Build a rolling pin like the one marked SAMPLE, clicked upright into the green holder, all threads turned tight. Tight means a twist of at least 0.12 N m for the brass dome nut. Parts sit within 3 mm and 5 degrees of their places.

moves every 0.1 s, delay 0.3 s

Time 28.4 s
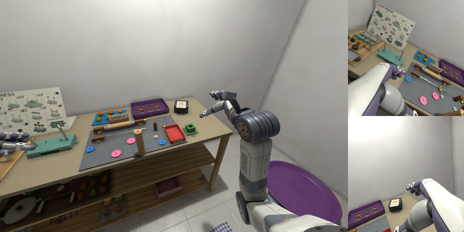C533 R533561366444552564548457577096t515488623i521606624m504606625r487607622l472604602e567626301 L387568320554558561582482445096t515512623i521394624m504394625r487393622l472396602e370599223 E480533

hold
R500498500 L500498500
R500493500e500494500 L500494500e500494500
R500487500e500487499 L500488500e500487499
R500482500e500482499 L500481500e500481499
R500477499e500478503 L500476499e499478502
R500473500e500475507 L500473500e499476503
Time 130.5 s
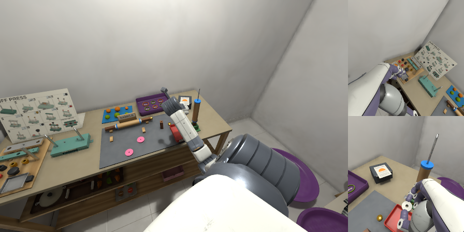C542 R502629401473587541584500555010t518529606i518564608m506545563r490542556l478542551e539632312 L357565255517558580598482492096t515512623i521394624m504394625r487393622l472396602e389596162 E451542

R528452506500504500500e500480529
R529453507500504500500e480484524
R531462507500504500500e475488518
R533474507500503499500e485490513
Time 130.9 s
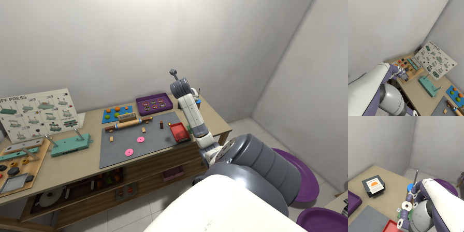C542 R516605404476587544588500548010t518529606i518564608m506545563r490543556l478542551e540625324 L357565255517558580598482492096t515512623i521394624m504394625r487393622l472396602e389596162 E451542

R533487508500502499500e490495506
R529497507e488499500
R517501504e491501498
hold
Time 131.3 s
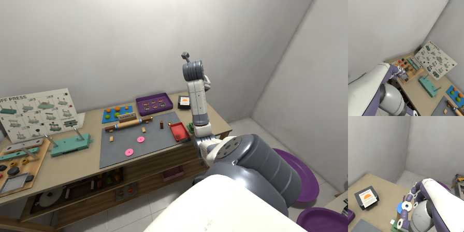C542 R530590407478587545590500544010t518529606i518564608m506545563r490543556l478542551e533619332 L357565255517558580598482492096t515512623i521394624m504394625r487393622l472396602e389596162 E451542

hold
hold
R499502504e495500500
R499503509e489499501
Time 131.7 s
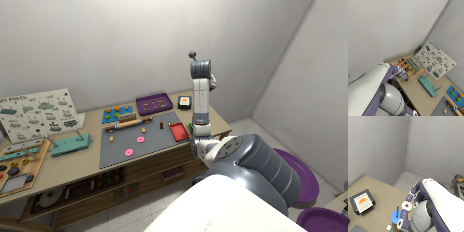C542 R535590408478587544590500544010t518529606i518564608m506545563r490543556l478542551e529619332 L357565255517558580598482492096t515512623i521394624m504394625r487393622l472396602e389596162 E451542

R497505513e485499501
R496507514e489499501
R497508510
R500508504
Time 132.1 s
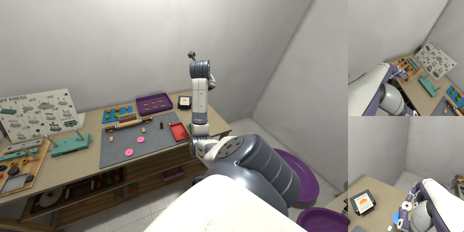C542 R535591411478587545590500544010t518529606i518564608m506545563r490543556l478542551e527619332 L357565255517558580598482492096t515512623i521394624m504394625r487393622l472396602e389596162 E451542

R501507501
R500506500
R500505500
hold
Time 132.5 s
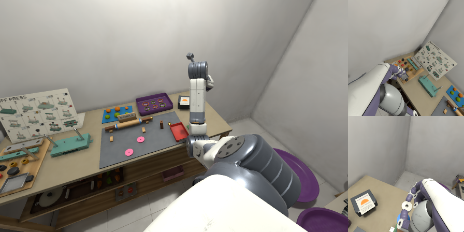C542 R534594414479587544590500543010t518529606i518564608m506545563r490543556l478542551e525619332 L357565255517558580598482492096t515512623i521394624m504394625r487393622l472396602e389596162 E451542

R500501500
hold
hold
R500505500
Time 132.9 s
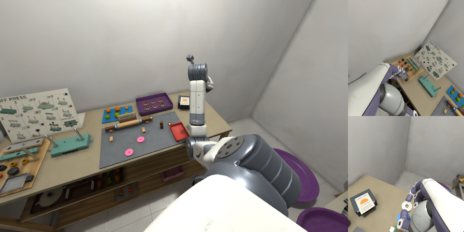C542 R534596414479587545590500543010t518529606i518564608m506545563r490543556l478542551e525620331 L357565255517558580598482492096t515512623i521394624m504394625r487393622l472396602e389596162 E451542

R500510500
R500520500
R500527500
R499531500
R500530500
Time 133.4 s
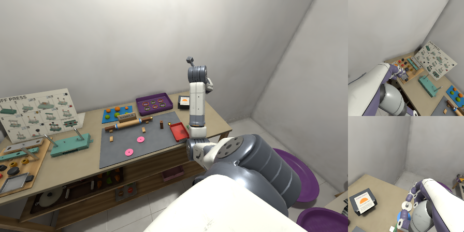C542 R534599414479587545590500543010t518529606i518564608m506545563r490543556l478542551e525621329 L357565255517558580598482492096t515512623i521394624m504394625r487393622l472396602e389596162 E451542

R500526499
R500519500
R500511500
R500506500e504502496
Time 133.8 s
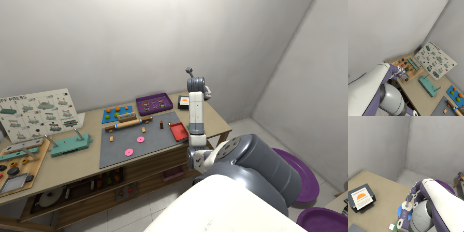C542 R534612414479587545590500543010t518529606i518564608m506545563r490543556l478542551e524627322 L357565255517558580598482492096t515512623i521394624m504394625r487393622l472396602e389596162 E451542

hold
Rt500502499i501495498
Rt500501500i500498500
Rt500499500i500501500
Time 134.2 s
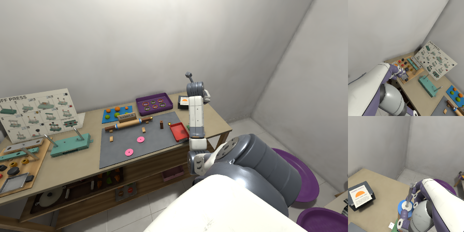C542 R534616414479587545590500543010t518529606i518564608m506545563r490543556l478542551e525629318 L357565255517558580598482492096t515512623i521394624m504394625r487393622l472396602e389596162 E451542

Rt500496500i500503500
R500500500t499494500i499505499
Rt499494500i499507499m500499505r500498504l501498502
Rt499497500i499504500m500499506l500499503
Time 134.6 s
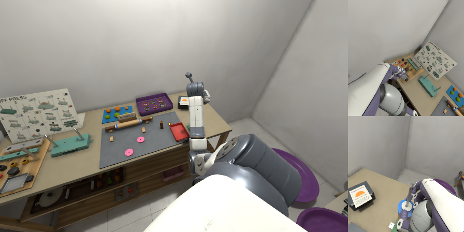C542 R534616414479587545590500543012t518528607i517565608m506545563r490543556l478542551e526629318 L357565255517558580598482492096t515512623i521394624m504394625r487393622l472396602e389596162 E451542

Rm500500506r500498507l500498506
Rm500500506r500500504
Rm500500505r500500502l500500503
Rm500500504r500500502l501500502
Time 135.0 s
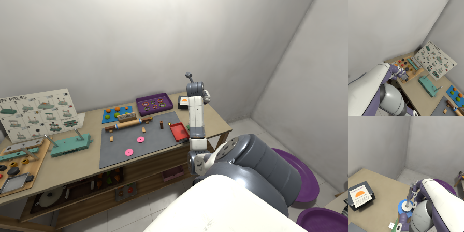C542 R534616414479587545590500543020t517522606i517571608m506544568r490541559l478540554e526629318 L357565255517558580598482492096t515512623i521394624m504394625r487393622l472396602e389596162 E451542

Rr500499503
Rr500500502
R500499499r500500502l500500501
R502494495
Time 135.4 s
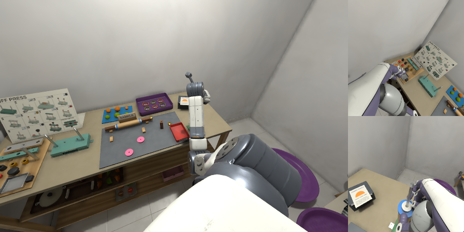C542 R534616414479587545590500543020t517522606i517571608m506544574r490541564l478539558e526629318 L357565255517558580598482492096t515512623i521394624m504394625r487393622l472396602e389596162 E451542

R505489490
R510488480
R514489472
R512493475
R508496483
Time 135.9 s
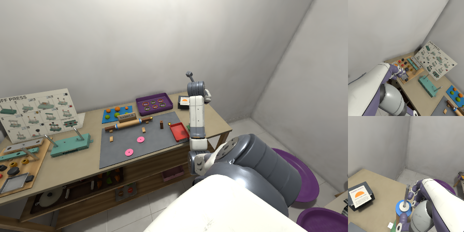C542 R535614412479587545590500543020t517522606i517571608m506544574r490540566l478539559e526629318 L357565255517558580598482492096t515512623i521394624m504394625r487393622l472396602e389596162 E451542

R503498492
hold
hold
hold
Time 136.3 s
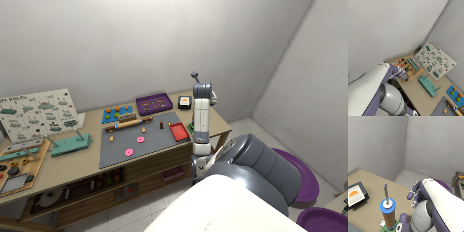C542 R540611403479587545590500543020t517522606i517571608m506544574r490540566l478539559e528631314 L357565255517558580598482492096t515512623i521394624m504394625r487393622l472396602e389596162 E451542

hold
Rt500498504i500503506m500500504
Rt501490513i501514514m499505522
Rt501477517i503526516m498525542
Rt499472511i504525509m499548542
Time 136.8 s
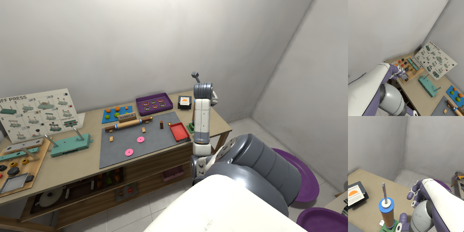C542 R540610402479587545590500543020t517522606i517571608m506544574r490540566l478539559e528631314 L357565255517558580598482492096t515512623i521394624m504394625r487393622l472396602e389596162 E451542

Rt499477503i506517501m500550526
Rt498488499i505508499m502535507
Rm502519500
hold
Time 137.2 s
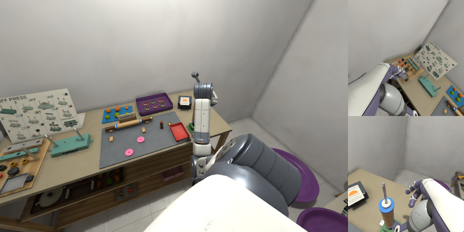C542 R540610402479587545590500543068t517500624i519598625m504568618r490540566l478539559e528631314 L357565255517558580598482492096t515512623i521394624m504394625r487393622l472396602e389596162 E451542

hold
hold
hold
R494502493500497501500t500510501i500495501m500493500
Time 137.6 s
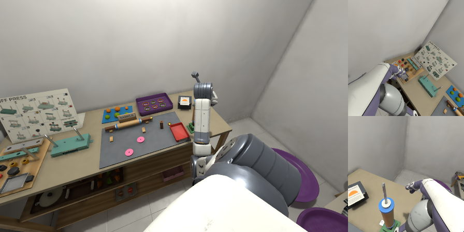C542 R540610402479587545590500543096t515488623i524606624m506606625r490540566l478539559e528631314 L357565255517558580598482492096t515512623i521394624m504394625r487393622l472396602e389596162 E451542

R486504485501493501500t500517501i500488501m500487500e501507485
R476507476501489502500i500487501m500487501e500511474
R468511472501485503500t499512500i500489500m500487500e497513467
R465515475502482503500t499514500i500489500m500488500e503512465
R466518483502481503500t500514500i500489500m500488500e519510469
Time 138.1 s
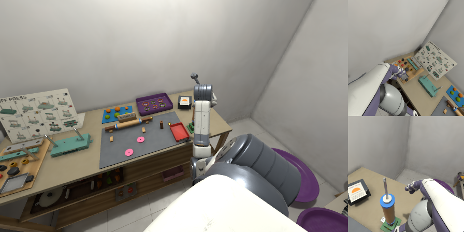C542 R538611400476587544589501546093t516494624i524602625m507602625r490540566l478539559e528633311 L357565255517558580598482492096t515512623i521394624m504394625r487393622l472396602e389596162 E451542

R468522494502481503500t500506500i500489500m500488500e533506477
R470525504502481503500t500503500i500494500m500495500e541501485
R471529513501480504500t500502500i500495500m500495500e537498493
R472532520501480504500i500498500m500499500r500500499e524497499
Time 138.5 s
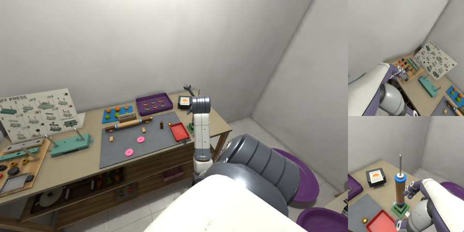C542 R525616390464585540576502565058t515513624i524585626m506585625r490540566l478539559e531637297 L357565255517558580598482492096t515512623i521394624m504394625r487393622l472396602e389596162 E451542

R472533524502481504500t501507499i500496499m500496499r500500497l501500498e513497504
R472533525502481504500t500501500i500498500m500499500r500499500l501500500
R473533526502480503500t500504500i500496500m500497500r500500499l500500499
R473534527503480503500t500497500i500501500m500501500r500500502l500500501
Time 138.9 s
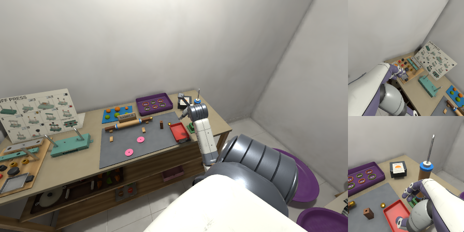C542 R509629392449581527551503586042t515519624i524576626m506575625r490540566l478539559e544637294 L357565255517558580598482492096t515512623i521394624m504394625r487393622l472396602e389596162 E451542

R473534527503481504500t500498500i500501500m500501500
R473533526502481504500r500500501
R474530524502483503500
R478526522502485502500
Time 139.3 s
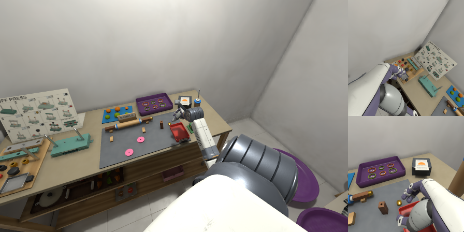C542 R497643402439578513524503597036t515522624i524573625m506573625r490540565l479539559e548635299 L357565255517558580598482492096t515512623i521394624m504394625r487393622l472396602e389596162 E451542

R486518516502490502500
R492510510501494501500
R496504505
R500500502501499500500
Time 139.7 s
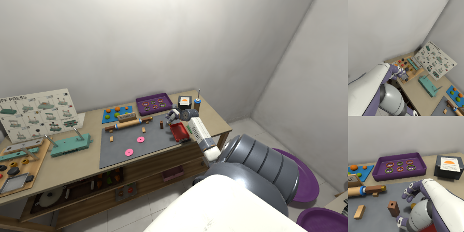C542 R485656411434575498498501600040t515520624i524574625m506574625r490540566l479539559e548631311 L357565255517558580598482492096t515512623i521394624m504394625r487393622l472396602e389596162 E451542

R501500501
hold
R499500501
R496504500
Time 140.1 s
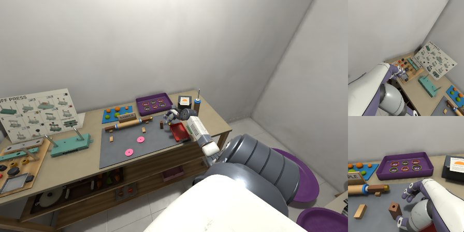C542 R483659413433574495492500600040t515520624i524574625m506574625r490540566l479539559e547629315 L357565255517558580598482492096t515512623i521394624m504394625r487393622l472396602e389596162 E451542

R492508500
R488513500500499500500
R486516499500498500500
R488516499
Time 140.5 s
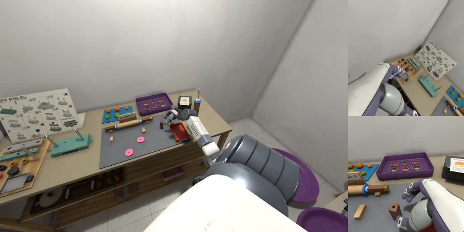C542 R483659414433574495492500600040t515520624i524574625m506574625r490540566l479539559e547629315 L357565255517558580598482492096t515512623i521394624m504394625r487393622l472396602e389596162 E451542

R491514500
R495510500
R497506499
R499503500
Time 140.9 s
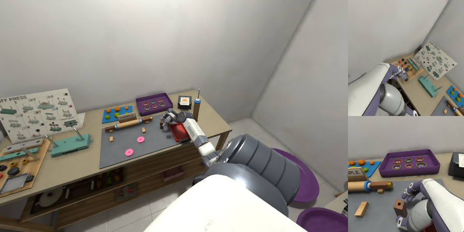C542 R477665413433574494490500600040t515520624i524574625m506574625r490540566l479539559e543630316 L357565255517558580598482492096t515512623i521394624m504394625r487393622l472396602e389596162 E451542

hold
hold
Rt500504500i500495500m500495500
hold
